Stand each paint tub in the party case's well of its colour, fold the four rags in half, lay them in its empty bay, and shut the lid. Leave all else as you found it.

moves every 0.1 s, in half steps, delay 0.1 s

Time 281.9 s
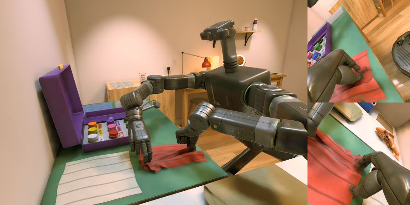C518 R487603406500600499530499405050t515514624i523579625m506580625r490540566l479540559e501554502 L533606416499600502531502405000t515458625i516444627m507455562r490457556l478458551e598558343

hold
hold
R502502501
R502506501
R502510501
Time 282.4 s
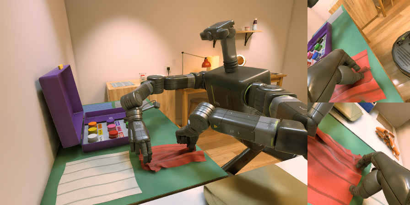C518 R487604406500600499530499405050t515514624i523579625m506580625r490540566l479540559e501555502 L533606416499600502531502405000t515458625i516444627m507455562r490457556l478458551e598558343

R502508501
R502508501
R502506501
R500504503
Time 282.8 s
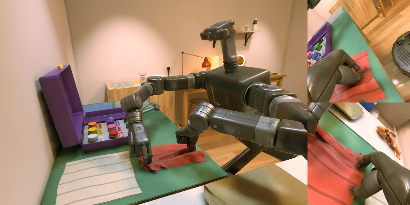C518 R487606406500600499530499405051t515514624i523579625m506580625r490540566l479540559e501556502 L533606416499600502531502405000t515458625i516444627m507455562r490457556l478458551e598558343

Rt500501500
hold
Rt499501500
hold
Rt500505500i500495500m500495500
hold
Ri500495500
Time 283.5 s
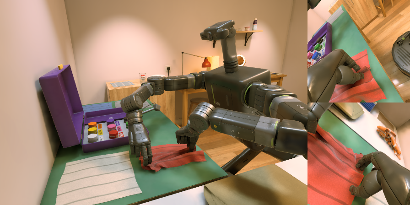C518 R487606406500600499530499405048t515514624i523577625m506578625r490540566l479540559e501556502 L533606416499600502531502405000t515458625i516444627m507455562r490457556l478458551e598558343

Ri500495500m500495500
Rt500505500i500495500m500495500
Rt500501500i500495500m500495500
Ri500495500m500495500
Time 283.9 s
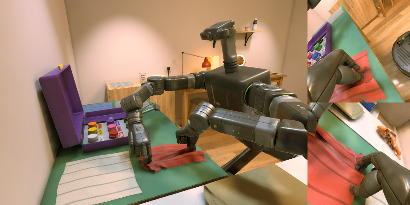C518 R487606406500600499530499405043t515515624i523571625m506574626r490540566l479540559e501556502 L533606416499600502531502405000t515458625i516444627m507455562r490457556l478458551e598558343

Ri500495500m500494500
Ri500495500
Ri500495500m500494500
Ri500495500m500499499
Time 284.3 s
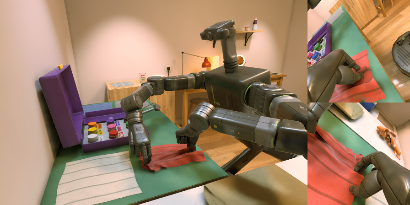C518 R487606405500600499530499405039t516514624i523565626m506571626r490540566l479540559e501556502 L533606416499600502531502405000t515458625i516444627m507455562r490457556l478458551e598558343

Ri500494500
Ri500494500
Ri500494500
Ri500493499
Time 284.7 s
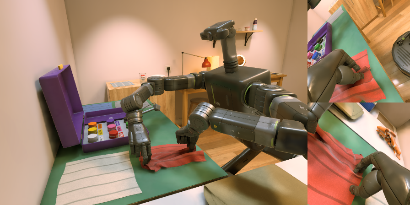C518 R487606406500600499530499405036t516514624i524560626m506570625r490540566l479540559e501556502 L533606416499600502531502405000t515458625i516444627m507455562r490457556l478458551e598558343

Rt500516498i499492497m500494499r500500499l500500499
Rt502530494i497486494m500487496r500500497l500500497
Rt503540487i496482491m499482493
Rt503534488i497485494m499485494r500500497
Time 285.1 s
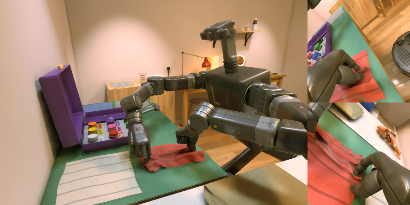C518 R486607406500600499530499405009t516531622i522549623m506562623r490540564l478540558e501556502 L533606416499600501531502405000t515458626i516445627m507455562r490457556l478458551e598558343

Rt502524490i497486495m499490497r500500497l501501498
Rl501501498
Rt503519492i494484494m500495500r500500497l501501498
Rt504521491i493483493m500494499r500500497l500500498
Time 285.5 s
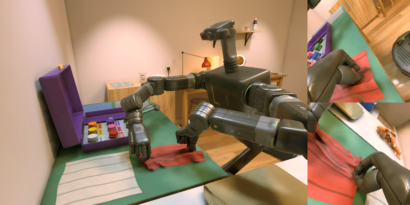C518 R487606406500600499530499405000t515542620i524548624m505551619r490540561l479541555e501556502 L533606416499600501531502405000t515458625i516445627m507455562r490457556l478458551e598558343

R502502501i495486493m500493498l500500498
Rt505517492i495487493m500491497r500501497l500500498
Rt505518491m500490496l500501498
Rt505519491
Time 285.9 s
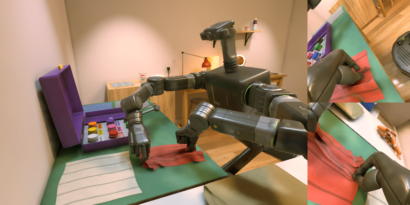C518 R487607406500600499530499405000t514546619i523543623m506550622r490540558l479541553e501556502 L533606416499600502531502405000t515458625i516445627m507455562r490457556l478458551e598558343

Rt504520490m498489495r500501499l500501499
Rr499502499
Rm498489494
Rm499489494
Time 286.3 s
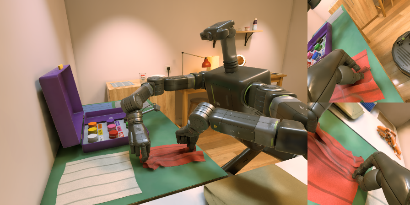C518 R487607406500600499530499405000t514547619i523543623m506549622r490542556l478542551e501556502 L533606416499600502531502405000t515458625i516445627m507455562r490457556l478458551e598558343

R502498501 L502498501
Rt505520490m500489494
hold
hold
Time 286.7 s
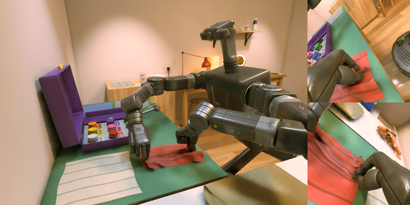C518 R487607406500600499530499405000t514547620i523543623m506549622r490543556l478542551e501556502 L533606416500600501531502405000t515458625i516444627m507455562r490457556l478458551e598558343

Rt504520489m499488493
Rt504521489
hold
R500498503
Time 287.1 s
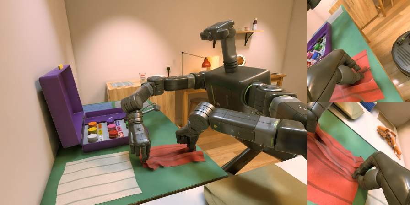C518 R487607406500600499530499405000t514548620i523544623m505549623r490543556l478542551e501556502 L533606416500600501531501405000t515458625i516444627m507455562r490457556l478458551e598557343

R500492503 L500492503
R500484503 L500486503
R500478503 L500480503
R503478503 L502478501
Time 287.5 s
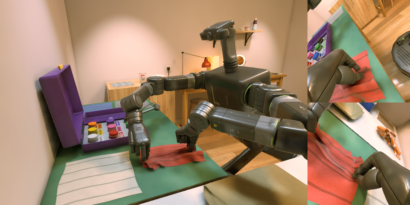C518 R487605406500600499530499405000t514548620i523544623m504549623r490543556l478542551e501555502 L533605416500600501531501405000t515458626i516445627m507455562r490457556l478458551e598557343

R503478503 L503476503
R503478503 L500478503
R500484503 L500484503
hold
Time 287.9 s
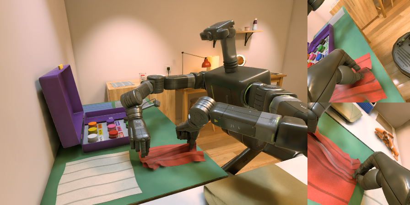C518 R487601406500600499530499405000t514548620i523544623m504549623r490543556l478542551e501553502 L533600416500600501531501405000t515458626i516445627m507455562r490457556l478458551e598556343

R502496501i495489493
Ri496490494
Rt504515492i496492496m501490495r500501498l500501498
R500494503t502507496i499496498m501494497 L502494504
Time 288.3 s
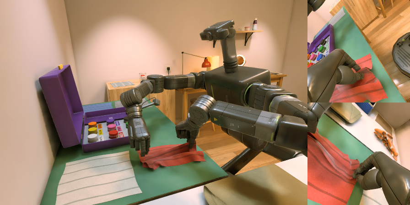C518 R487600406500600499530499405000t514549620i522545623m504549623r490543556l478542551e501553502 L533600416500600501531501405000t515458626i516445627m507455562r490457556l478458551e598556343

R502486501t502499499i501499500m501498500r500501498 L502486504
R503474500t501491502i503503501m503503502r500501498l500501498 L502474504
R503464500t499489502i502505502m501503502r500500501l500499501 L501466506
R503458500r500499503l501498503 L501460506
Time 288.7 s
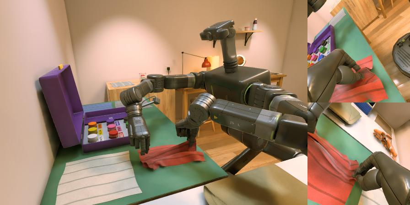C518 R487597405500600499530499405000t514546619i524546624m505550624r490544553l477543549e501551502 L533597416500600501531502405000t515458626i516445627m507455562r490457556l478458551e597554344

R503456500i502504501r500498505l501498504 L499458507
R503454500t499497501i500499500r500499504l501498504e506472489 L501456506
R501452498t500495502i500502501m500500501r500498509l501498508 L501452506e493482502
R503448500t500498502i500502501m500499501 L501448506e493480502
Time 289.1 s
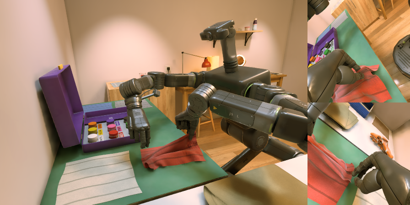C518 R487588405500600499530499405000t513538622i525549625m505552625r490542559l478541553e502546500 L533588417499600501531502405000t515458626i516445627m507455562r490457556l478458551e596551344

R503440500t501499502r500499506 L501442506e492476504
R503434500i499500500 L501436506
R502432501t501503501m501499500 L501432506
R502432501t501503500 L500432503
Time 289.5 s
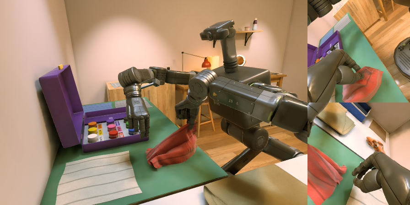C518 R487576404500600499530499405000t513536624i525551626m505551626r490540566l479539559e504539498 L533576418499600501531501405000t515458626i516445627m507455562r490457556l478458551e593546345

R502434501t501504500m501500499 L500434503
R504440501t501505500i499499499m500500499 L500440503
R504452501 L502454504
R502468501t501504501 L502468504
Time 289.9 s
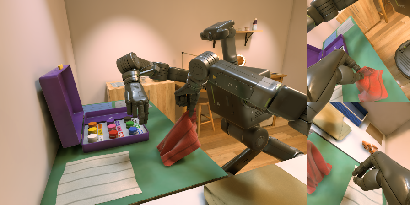C518 R487564404500600499530499405000t514540624i524550625m506551625r490540566l479539560e507534495 L532563418499600501531502405000t515458626i516445627m507455562r490457556l478458551e591542346

R500484503t502512495i498494497m499493496r500500499l500500499
Rt502512494r500500497l501500497 L500494503
Rt501503498i500497499m500497499
Rt501501500i500498500r500500497
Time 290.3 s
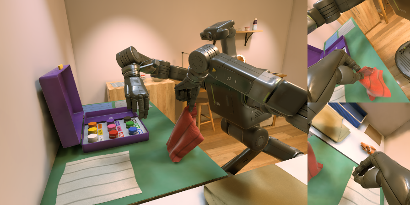C518 R487561404500600499530499405000t514543623i523550625m505550624r490540564l479539558e508533494 L532561418500600501531501405000t515458626i516445627m507455562r490457556l478458551e590542347

Rt501502500r500500497l500500498
hold
Rr500501498l500501498
Rl500501499
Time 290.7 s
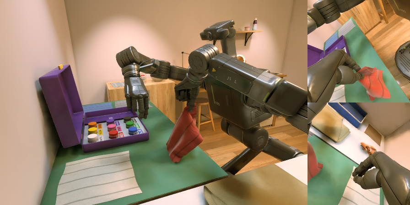C518 R487561404500600499530499405000t515541624i524549625m506550625r490540561l479539555e508533494 L532561418500600501531501405000t515458626i516445627m507455562r490457556l478458551e590542347

hold
hold
hold
hold
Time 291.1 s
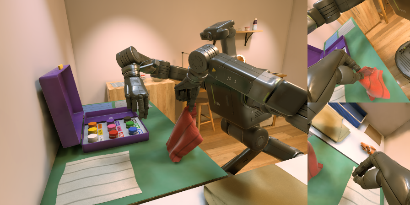C518 R487561404500600499530499405000t515541624i523549625m506550625r490541560l479540555e508533494 L532561418500600501531501405000t515458626i516445627m507455562r490457556l478458551e590542347

hold
hold
hold
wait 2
Le503496500
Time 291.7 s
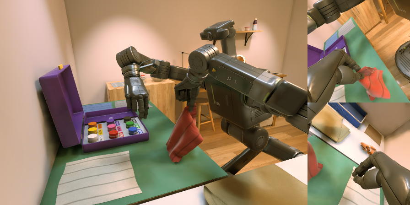C518 R487561404500600499530499405000t515541624i523549625m506550625r490541560l479540555e508533494 L532561418500600501531501405000t515458626i516445627m507455562r490457556l478458551e590542347

L499498502 B499500500
L496496502 B498500500
L494496501 B496500500
L492498501 B495500500
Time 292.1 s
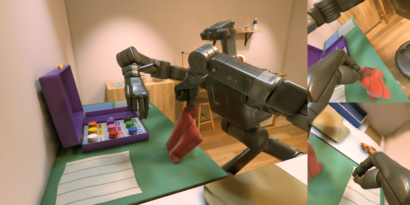C518 R488561404500600499530499405000t515541624i523549625m506550625r490541560l479540555e509533494 L532561418500600501531501405000t515458626i516445627m507455562r490457556l478458551e591541347

L490498500 B494500500
L488498498 B494500500
L486498499 B493500500
L486498499 B492501500
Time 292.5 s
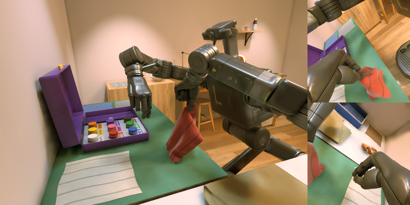C518 R491561405500600499530499405000t515541624i523549625m506550625r490541560l479540555e511533495 L532561418500600501531501405000t515458626i516445627m507455562r490457556l478458551e592541348

L484498497 B491501500
L484496497 B490500500
L481498498 B490500501
L481498498 B490500501
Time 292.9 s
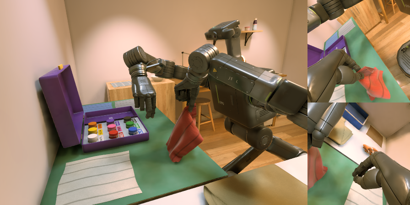C518 R495561406500600499530499405000t515541624i523549625m506550625r490541560l479540555e515533496 L532561418500600501531501405000t515458626i516445627m507455562r490457556l478458551e593541350

L480498496 B490500500
L480498496 B489501500
L480498496 B489501500
L481498495e492496504 B489500500
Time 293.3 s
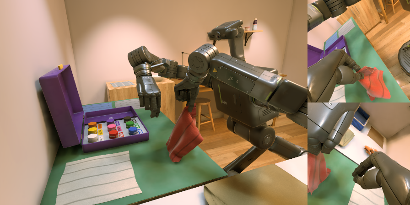C518 R499561407500600499530499405000t515541624i523549625m506550625r490541560l479540555e520533497 L532561418500600501531501405000t515458626i516445627m507455562r490457556l478458551e595541352

L481496498 B490500500
L480496499 B490500500
L481498498 B490500500
L483498496 B490501500
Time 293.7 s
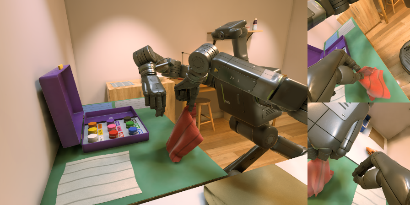C518 R503561408500600499530499405000t515541624i523549625m506550625r490541560l479540555e524533499 L532561418500600501531501405000t515458626i516445627m507455562r490457556l478458551e597540355

L486496499 B492501500
L487498497 B492500500
L486500499 B493500500
L489498501 B494500500
